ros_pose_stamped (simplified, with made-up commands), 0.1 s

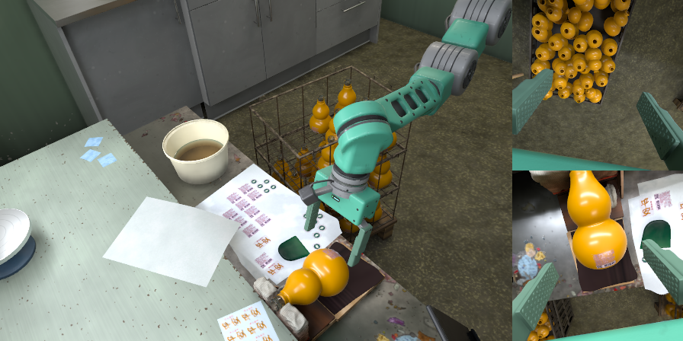R 628 -101 879, 28 1 -96, 5 -100 0, 104. L 350 454 899, 0 0 -100, 0 -100 0, 104. Base. Camera 977 245 1536, -37 -63 -68, -80 59 -11
right_pose: {position: {x: 0.6277, y: -0.1005, z: 0.8785}, orientation: {x: -0.990, y: -0.025, z: -0.139, w: 0.003}}
right_gripper: {position: 0.1040}
left_pose: {position: {x: 0.3497, y: 0.4539, z: 0.8986}, orientation: {x: 1.000, y: 0.000, z: 0.000, w: 0.000}}
left_gripper: {position: 0.1040}
base: {forward: 0.0000, left: 0.0000, turn_left: 0.000}

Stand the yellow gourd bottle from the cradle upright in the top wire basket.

right_pose: {position: {x: 0.6335, y: -0.1000, z: 0.8755}, orientation: {x: -0.990, y: -0.025, z: -0.139, w: 0.003}}
right_gripper: {position: 0.0940}
left_pose: {position: {x: 0.3498, y: 0.4539, z: 0.8986}, orientation: {x: 1.000, y: 0.000, z: 0.000, w: 0.000}}
base: {forward: 0.0000, left: -0.0002, turn_left: 0.000}
